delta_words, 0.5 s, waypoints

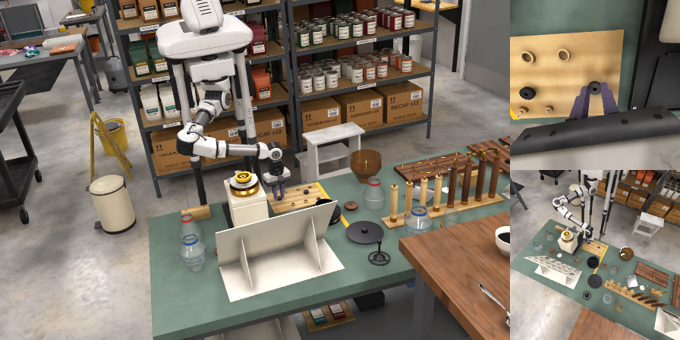R -23 1083 1714, -1 100 1, -92 0 -39, 22. Base. Camera 1117, -6 48 88, 99 12 0

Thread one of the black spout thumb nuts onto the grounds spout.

R left 18 up 77 near 10 ccw 6 close 22 B500500500
